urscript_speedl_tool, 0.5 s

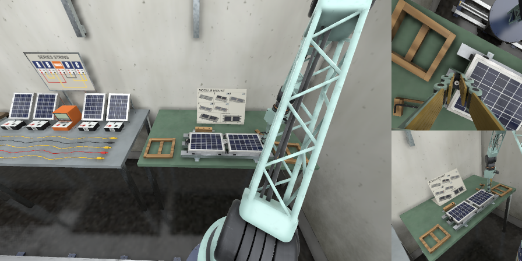R 490 690 716, -1 100 -1, -96 -1 -30, 16. Base. Camera 1605, 0 64 76, 100 0 0

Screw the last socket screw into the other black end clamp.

speedl(in_tool([-0.030, 0.030, 0.002, 0.00, -0.01, 0.01]), a=5)
rq_move(235)
set_base([-0.001, 0.000, -0.002])
